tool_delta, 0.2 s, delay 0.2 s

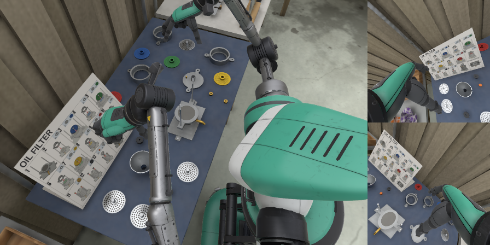R -8 645 735, -2 100 -9, -99 0 17, 96, tips 15 -12 123, 24 105 124, 6 106 125, -10 40 66, -21 39 59. L -161 621 347, 0 100 0, 99 0 -13, 96, tips 15 12 123, 24 -105 124, 6 -106 125, -10 -40 67, -22 -39 60. Base. Camera 1810, 0 85 52, 100 1 0

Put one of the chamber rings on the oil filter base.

R495541518501500500500t500500500i500500500m499500500r500500500l500500500 L500500501500500500500t500500500i500500500m500500500r500500500l501500501 B500500500
